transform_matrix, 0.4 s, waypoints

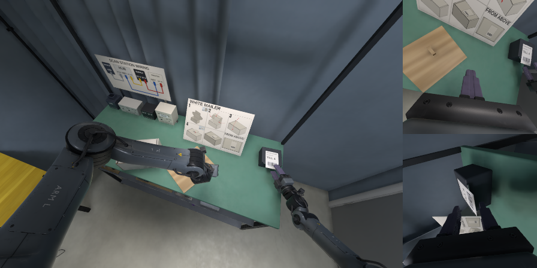R 613 -355 94, 90 24 -36, -37 2 -93, 44. L 519 10 214, 48 -18 -86, -1 -98 19, 0. Base. Camera 230 12 942, 55 9 -83, 17 -99 0
right matrix: 0.216 -0.373 0.902 0.613 -0.970 0.025 0.242 -0.355 -0.113 -0.928 -0.356 0.094; gripper: 0.044
left matrix: 0.875 -0.013 0.483 0.519 0.082 -0.981 -0.176 0.010 0.476 0.194 -0.857 0.214; gripper: 0.000
base: 0.000 0.000 0.000

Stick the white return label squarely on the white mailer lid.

right matrix: 0.214 -0.374 0.902 0.628 -0.970 0.024 0.241 -0.351 -0.112 -0.927 -0.357 0.089
left matrix: 0.877 -0.011 0.481 0.519 0.083 -0.981 -0.173 0.010 0.474 0.191 -0.860 0.214
